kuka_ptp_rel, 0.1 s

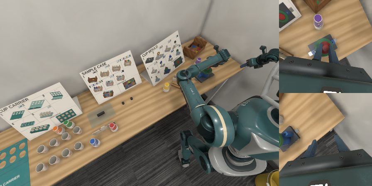R joints 74 62 -72 108 -114 79 47, 522 -298 145, 42 -1 -91, -2 -100 0, 58. L joints 82 9 -81 79 -123 80 56, 576 -40 150, 46 -11 -88, -25 -97 -1, 21. Torso joints 368. Base. Camera -97 509 936, 52 3 -85, -7 -99 -8

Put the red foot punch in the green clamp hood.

L: PTP_REL {A1 -0.62, A2 0.00, A3 -0.41, A4 -0.08, A5 -0.55, A6 -0.60, A7 0.21}
L: GRIP(17.6)
